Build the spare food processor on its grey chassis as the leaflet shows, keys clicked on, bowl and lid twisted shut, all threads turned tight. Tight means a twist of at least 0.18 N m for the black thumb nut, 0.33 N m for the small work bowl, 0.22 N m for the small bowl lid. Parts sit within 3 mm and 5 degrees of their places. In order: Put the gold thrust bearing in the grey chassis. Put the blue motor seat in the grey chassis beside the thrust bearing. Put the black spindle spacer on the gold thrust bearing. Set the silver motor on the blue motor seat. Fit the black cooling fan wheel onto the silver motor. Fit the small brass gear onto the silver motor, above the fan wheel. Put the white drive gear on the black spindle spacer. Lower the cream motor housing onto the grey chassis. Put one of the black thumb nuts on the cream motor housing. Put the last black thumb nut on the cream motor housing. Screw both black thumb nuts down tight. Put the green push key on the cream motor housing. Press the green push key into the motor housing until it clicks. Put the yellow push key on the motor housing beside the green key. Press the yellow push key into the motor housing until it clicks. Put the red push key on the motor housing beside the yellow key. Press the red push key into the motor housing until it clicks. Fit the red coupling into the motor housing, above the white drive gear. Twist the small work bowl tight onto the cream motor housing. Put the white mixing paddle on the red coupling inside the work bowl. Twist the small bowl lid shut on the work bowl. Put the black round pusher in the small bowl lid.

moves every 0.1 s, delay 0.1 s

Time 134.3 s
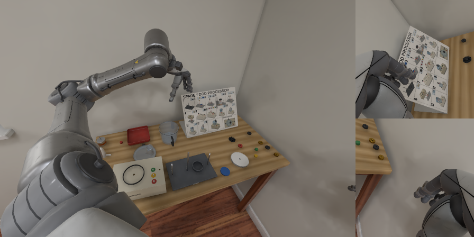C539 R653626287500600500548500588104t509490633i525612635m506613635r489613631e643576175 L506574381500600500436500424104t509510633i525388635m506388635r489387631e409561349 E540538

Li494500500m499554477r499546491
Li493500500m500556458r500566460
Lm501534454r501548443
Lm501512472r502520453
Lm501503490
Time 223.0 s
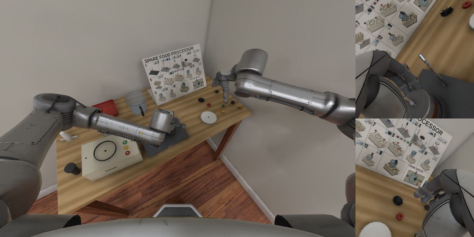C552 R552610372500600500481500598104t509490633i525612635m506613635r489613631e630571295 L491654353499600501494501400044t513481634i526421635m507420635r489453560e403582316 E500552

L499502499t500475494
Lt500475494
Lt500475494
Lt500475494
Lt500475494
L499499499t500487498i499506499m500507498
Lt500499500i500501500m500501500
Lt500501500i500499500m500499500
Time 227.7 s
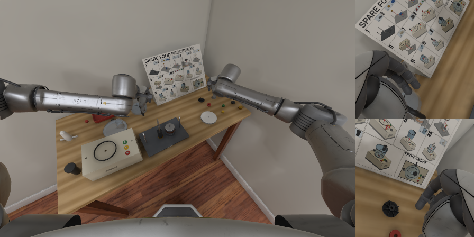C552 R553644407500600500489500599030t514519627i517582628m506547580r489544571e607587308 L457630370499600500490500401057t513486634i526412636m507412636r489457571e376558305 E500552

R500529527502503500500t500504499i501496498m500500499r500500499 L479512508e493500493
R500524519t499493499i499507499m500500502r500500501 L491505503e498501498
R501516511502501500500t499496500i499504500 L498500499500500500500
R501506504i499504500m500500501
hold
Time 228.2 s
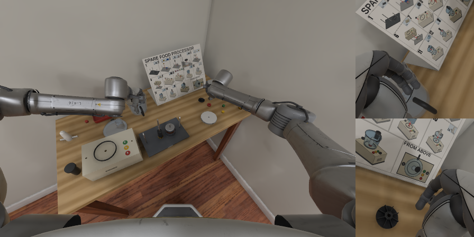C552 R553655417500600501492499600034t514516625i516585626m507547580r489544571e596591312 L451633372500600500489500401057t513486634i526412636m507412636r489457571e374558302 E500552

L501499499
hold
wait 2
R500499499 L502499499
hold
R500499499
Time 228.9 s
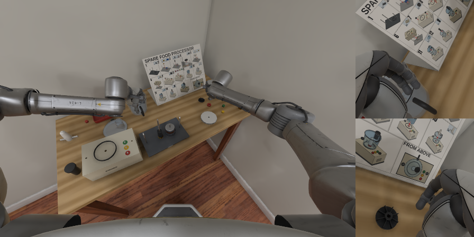C552 R552655417500600502492498600034t514516625i516585626m507547580r489544571e596591312 L452633372500600500490500401057t513486634i526412636m507412636r489457571e374558303 E500552

hold
hold
R493506502
R487514506
R484518508
R484518508
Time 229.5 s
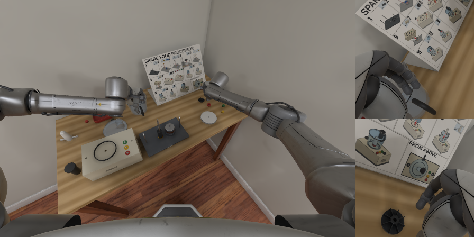C552 R548660420500600501492499600034t514516625i516585626m507547580r489544571e588593314 L452633372499600500490500401057t513486634i526412636m507412636r489457571e374558303 E500552

R488517505
R494515501
R499513499
R500511498
R501507498
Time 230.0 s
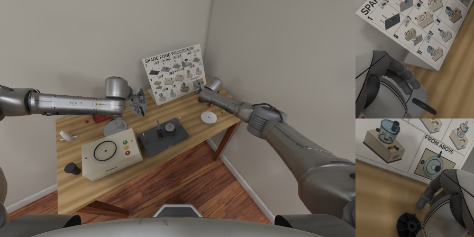C552 R544669422500600502492498600034t514516625i516585626m507547580r489544571e579596315 L452633372499600500490500401057t513486634i526412636m507412636r489457571e375558303 E500552

hold
Rt500501500
hold
Rt500502498i500499498
R500499498t501505498i500495498
R500497499
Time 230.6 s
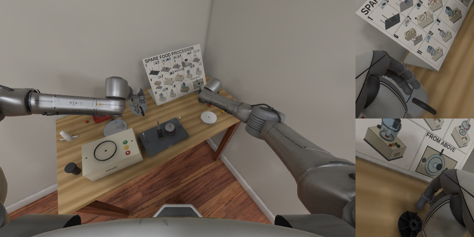C552 R545669422500600502492498600033t514517623i516584625m507547580r489544571e578596315 L452633372500600500490500401057t513486634i526412636m507412636r489457571e375558303 E500552

R501495499i501496499
R501496498i500497500
Rt500501500i501494500
Rt500502500
Rt501503500i501494500
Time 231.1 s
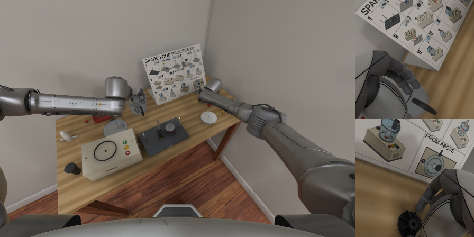C552 R545668422500600502492498600025t515520622i517577624m507547580r489544571e579596315 L452633372500600500490500401057t513486634i526412636m507412636r489457571e375558303 E500552

Rt500501500i500498499m500500499
Rt500504499i500496498m500500497r500500498
Rt500504499m500500496r500500497
Rt500505499i501494499r500500497
Rm500500497r500500497
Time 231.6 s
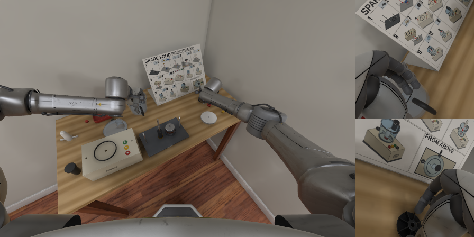C552 R545668422500600502492498600023t515521622i517574623m507547577r489544569e579596315 L452633372500600500490500401057t513486634i526412636m507412636r489457571e375558303 E500552

Rt500505500m500500497r500500497
Rt500507499i501494498m500500497r500500497
Rt500508499i501493498m500500497r500501497
hold
Rt500508499i501492498m500500497r500501497
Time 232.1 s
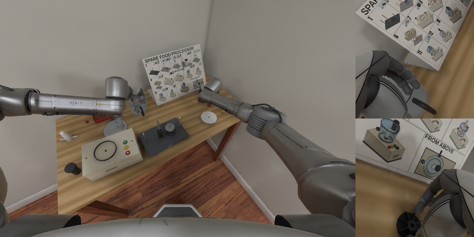C552 R545668422500600502492498600023t515521622i517574624m507547572r489544564e579596315 L452633372500600500490500401057t513486634i526412636m507412636r489457571e375558303 E500552

hold
Rt500508498i501492497m500501497r500501498
R500499497
R499498496
R498495495t500507499i501493498m500501499r500501499
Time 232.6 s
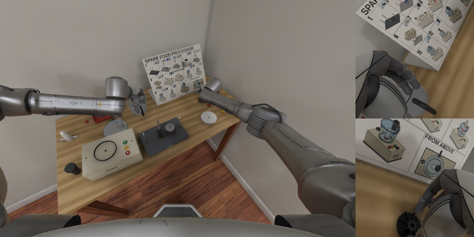C552 R544668421500600502492498600024t515521622i517574624m507548569r489546561e580596315 L452633372500600500490500401057t513486634i526412636m507412636r489457571e375558303 E500552

R497491494t501505499i501496498
R496487491500499500500t500504500i500496499m500500502r500500501e508495501
R493484488m500499503r500499503e512494500
R484479477500497500500m500499503
R476475467499496500500t501505499i501495498
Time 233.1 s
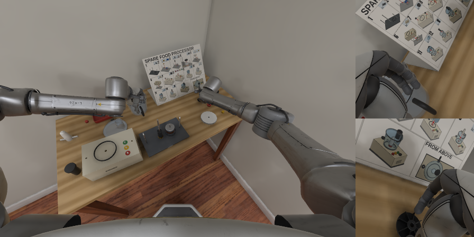C552 R541662417500600502491498600023t515522623i517573624m507548570r489546563e588595313 L452633372500600500490500401057t513486634i526412636m507412636r489457571e375558303 E500552

R472473461499496500500t501506499i501495499m501500500r500500499
R470474460499495500500t501506499i501495499m500500498 L500499499
R471476462499495500500t500502500i500500501m500499509r500498508
R482486476t501503501i500498502
Rt501504501i500498502
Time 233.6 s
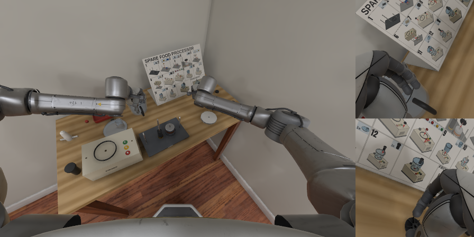C552 R526649398500600503483497599011t516529622i519567623m507546575r489544567e595596309 L452633372500600500490500401057t513486634i526412636m507412636r489457571e375558303 E500552

Ri500496501
R501499499t501505500i501495500
Rt501505500i501494500
Rt501505500i501494500
Rt501505500i500494500
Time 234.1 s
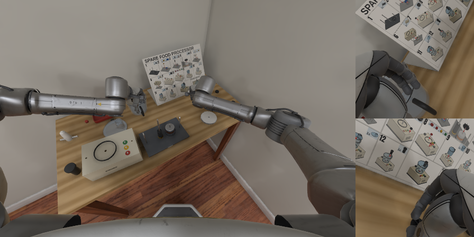C552 R525649397500600502483498599001t517536622i520560624m507547580r489543571e595596309 L452633372500600500490500401057t513486634i526412636m507412636r489457571e375558303 E500552

Rt500502500i499501500
R504500502500499502500t500497500i499508499
R510501505499497506500t499493500i499512499
R516502509497496509500t498490500i498512500
R520503512496495512500t498489500i498511500
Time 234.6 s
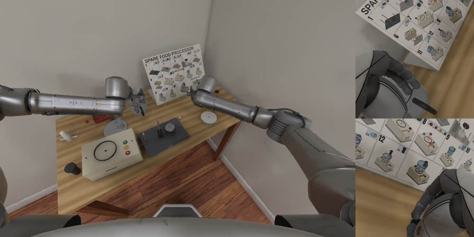C552 R528650399495600500480499598006t517535622i519567623m507547580r489543571e598595309 L452633372500600500490500401057t513486634i526412636m507412636r489457571e375558303 E500552

R522504513497494513500t498489500i498511500
R523504513497494514500t498489500i499511500
R522504514497494514500t498490502i499510502
R522505514497494513500t499494502
R518506511497495511500
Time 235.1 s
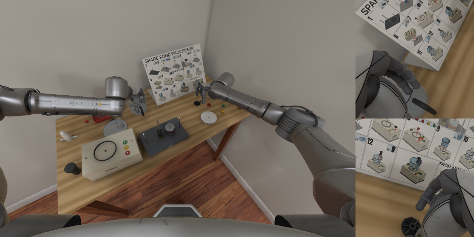C552 R538652406471595492470499595031t514518624i516584625m507547580r489543571e602590309 L452633372499600500490500401057t513486634i526412636m507412636r489457571e374558303 E500552

R513507508498496508500
R507504504499498505500
hold
hold
hold
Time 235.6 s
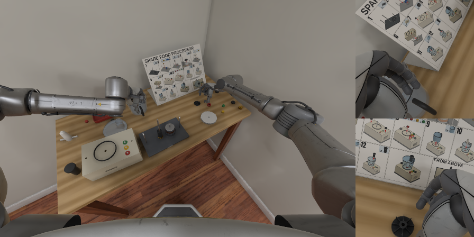C552 R542655409462592487465498594033t514517624i516585626m507547580r489543571e600590311 L452633372499600500490500401057t513486634i526412636m507412636r489457571e374558303 E500552

hold
hold
R494507502
R487514505
R484518506
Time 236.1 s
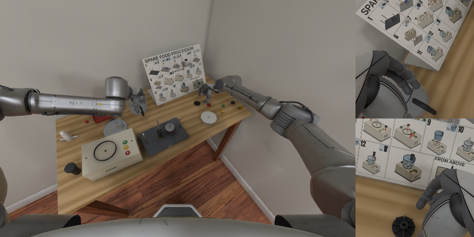C552 R540658411462591487465499594033t514517624i516585626m507547580r489543571e595591312 L452633372499600500490500401057t513486634i526412636m507412636r489457571e374558303 E500552

R485519506
R490517503
R496514501
R500512499
R500511498
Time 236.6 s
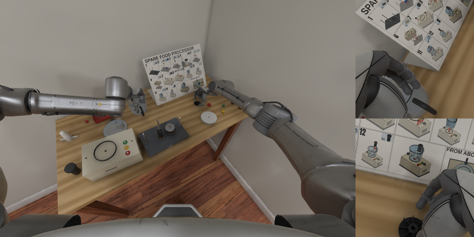C552 R535668413462591487465499594033t514517624i516585626m507547580r489543571e583594315 L452633372499600500490500401057t513486634i526412636m507412636r489457571e374558303 E500552

R501506498
R500503497
Rt500500501
hold
Rt500502499i500498498
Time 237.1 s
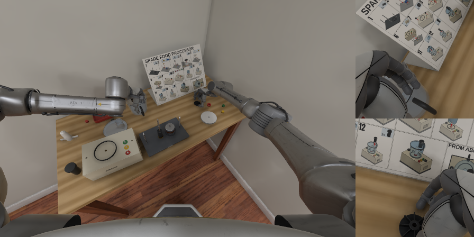C552 R535669414462592487465499594034t514516623i516585626m507547580r489543571e581594316 L452633373500600500490500401057t513486634i526412636m507412636r489457571e375558303 E500552

R500501497t501505499i501495498
R500499497i501495498
R501498498i501495500
Ri500495500
R500497497t500502500i500495500
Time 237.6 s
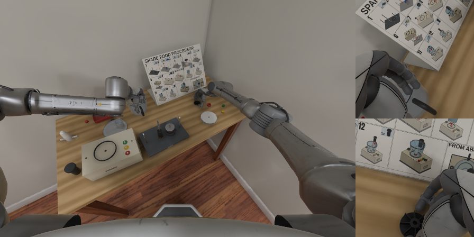C552 R535669414462592487465499594026t515521622i517578624m507547580r489543571e582594315 L452633372500600500490500401057t513486634i526412636m507412636r489457571e374558303 E500552

Ri500498500
Rt500501500i501498499
Rt500504499i501495498m500500497r500500498
Rt500506499i501492497r500500497
Rt500507499m500500496r500500497
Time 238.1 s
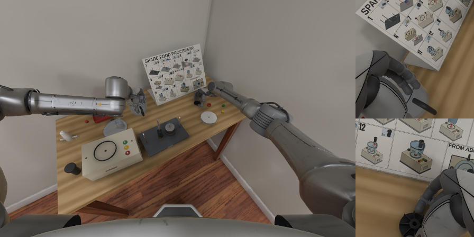C552 R535669414462592487465499594024t515521622i517576623m507547578r489543569e582594315 L452633372500600500490500401057t513486634i526412636m507412636r489457571e374558303 E500552

Rt501509498i501492498m500500497r500500497
Rt500509498m500500497r500500497
Rt500508498m500500497r500500497
Rt500508499m500500497r500501497
hold
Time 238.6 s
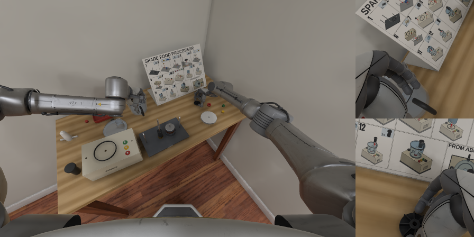C552 R535669414462592487465498594023t515522622i517575623m507547573r489544565e582594315 L452633372500600500490500401057t513486634i526412636m507412636r489457571e374558303 E500552

Rt500508499m500500497r500501497
hold
Rt500508498m500500497r500501498
hold
Rt500508498m500501498r500501499
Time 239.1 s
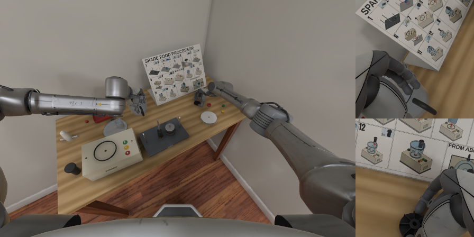C552 R535669414462592487465498594023t515522622i517575623m507547569r489545561e582594315 L452633372500600500490500401057t513486634i526412636m507412636r489457571e374558303 E500552

R501498497
R501497496
hold
hold
hold
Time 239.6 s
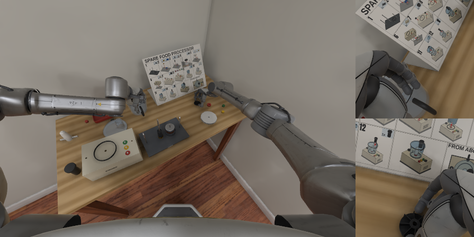C552 R535669413462592487465499594024t515522622i517575623m507548568r489546561e583595315 L452633372500600500490500401057t513486634i526412636m507412636r489457571e374558303 E500552

hold
R500497498
Rt500507499i501492498m500501500r500501499
R500496497
R501496497
R501495498
R500494498e499495503
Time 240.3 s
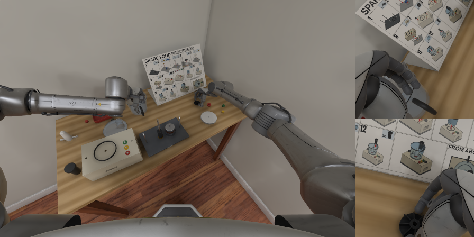C552 R536668413462592487465499594024t515522622i517575623m507549568r489547560e584594314 L452633372500600500490500401057t513486634i526412636m507412636r489457571e374558303 E500552

R500493498t500508499e500494503
R500492498
R501492497
hold
hold
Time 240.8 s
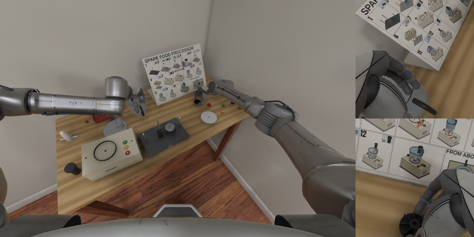C552 R536664413462592488465498594024t515522622i517575623m507549568r489547560e587592315 L452633372500600500490500401057t513486634i526412636m507412636r489457571e374558303 E500552

hold
R499497497
R498496496
R498493495
R497491493t500508499
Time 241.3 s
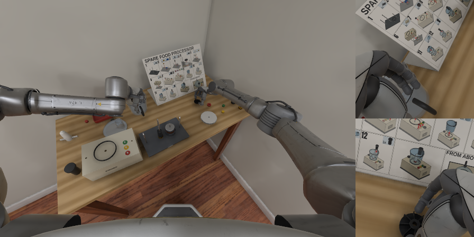C552 R535663412462592487465499594024t515522622i517575623m507549568r489547560e589592314 L452633372500600500490500401057t513486634i526412636m507412636r489457571e374558303 E500552

R495488491t500508499
R493484488t500508499
R485478477t500508499
R477474466t500508499
R473474459499500500500t500508498
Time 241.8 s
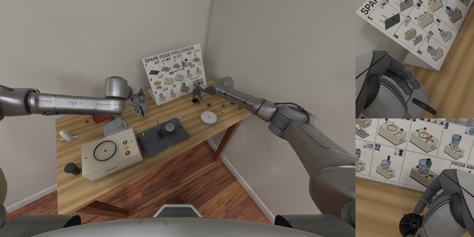C552 R528654403463592488466498594024t515522622i517575623m507549568r489547560e600592309 L452633372500600500490500401057t513486634i526412636m507412636r489457571e374558303 E500552

R471473459t500508498
R471474459499499500500t500508498
R471475460499499500500t500507499
R472475460t500507499
R471475459498500500500t500508499i501492498
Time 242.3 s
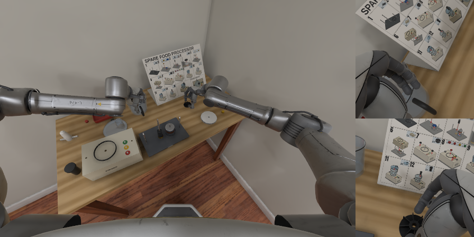C552 R513640382463592487466499594022t515523622i517574623m507549568r489547560e606595304 L452633372500600500490500401057t513486634i526412636m507412636r489457571e374558303 E500552

R471475459t500508498
R470476459499499499500t500508498e493500504
R470481459499499499500t500508498
R470489459t500508498
R473508462498499500500t500508498
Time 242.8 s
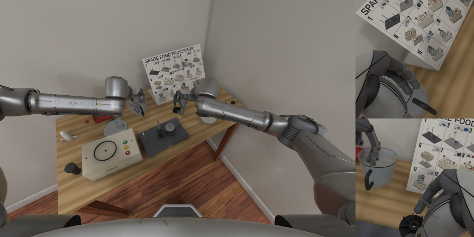C552 R497630360464592486466501594022t515523622i517574624m507549568r489547560e603599304 L452633372500600500490500401057t513486634i526412636m507412636r489457571e375558303 E500552

R479524470t500508498
R488531482t500508498
R496530492t500508498
R500518497t500508498
R501506498500500500500t500508499
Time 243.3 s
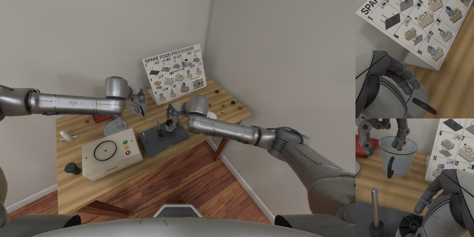C552 R490644352465592485465502594022t515523622i517574624m507549568r489547560e598609299 L452633373500600500490500401057t513486634i526412636m507412636r489457571e375558303 E500552

Rt500508499
Rt500508499
Rt500508498
Rt500508498
Rt500508498
Rt500508498
Rt500508498
Rt500508498
R501500500t500508498
Rt500508498i502491497
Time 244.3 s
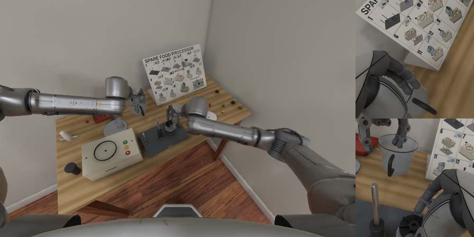C552 R491644352465592485465502594022t515523622i517574624m507549568r489547560e598609298 L452633373500600500490500401057t513486634i526412636m507412636r489457571e375558303 E500552

Rt500508498
Rt499508498
R500499499t500508498
Rt500508498
R501499500499500501500t500508498
R501499500498500504500t500508498
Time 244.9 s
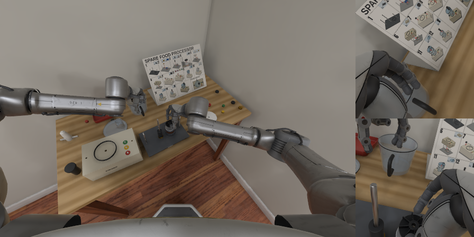C552 R491644352465592484465503594022t515523622i518574624m507549568r489547560e598609299 L452633373500600500490500401057t513486634i526412636m507412636r489457571e375558303 E500552

R501500500497500505500t500508499
R502503500498500504500t500508499
R502504499t500508498
R501505499500500501500t500508498
R500504499t500508498
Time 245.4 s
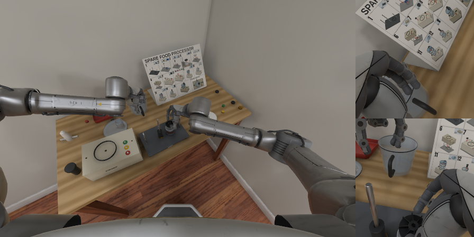C552 R491645353459589481465503594022t515523622i518574624m507549568r489547560e599610297 L452633373500600500490500401057t513486634i526412636m507412636r489457571e375558303 E500552

Rt500508498e500498502
hold
hold
hold
R501500498t501509499i500493498
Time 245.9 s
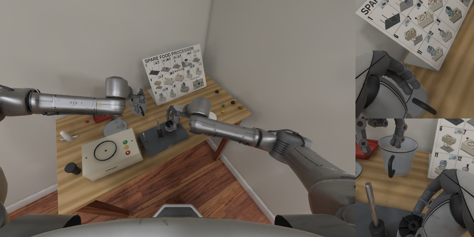C552 R490645353459589482465503594023t515522622i519573623m507549568r489547560e599609297 L452633373500600500490500401057t513486634i526412636m507412636r489457571e375558303 E500552

R501496498
R501493499
R501492499
R501494499
hold
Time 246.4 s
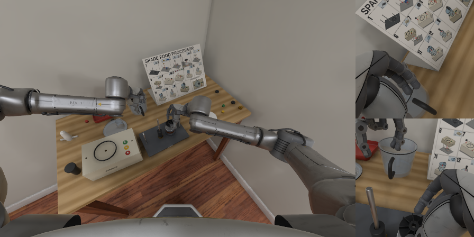C552 R491643353459589481465503594022t515523622i517573624m507549568r489547560e600608298 L452633372500600500490500401057t513486634i526412636m507412636r489457571e375558303 E500552

hold
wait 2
R500501499498500500500
R499503500496500500500
R500504500497500499500
R500505499
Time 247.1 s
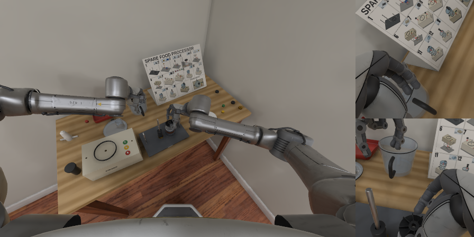C552 R490644353459589478465507593022t515523622i517573624m507549568r489547560e599607299 L452633373500600500490500401057t513486634i526412636m507412636r489457571e375558303 E500552

R500505499500500500500
R501505499
hold
hold
hold
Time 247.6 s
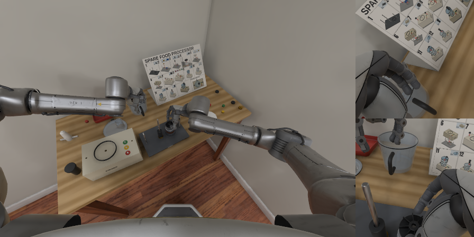C552 R490646353459589478465508593022t515523622i517574624m507549568r489547560e599608298 L452633372500600500490500401057t513486634i526412636m507412636r489457571e375558303 E500552

R500506498
R500512498
R501512499
R501508499
R501504499
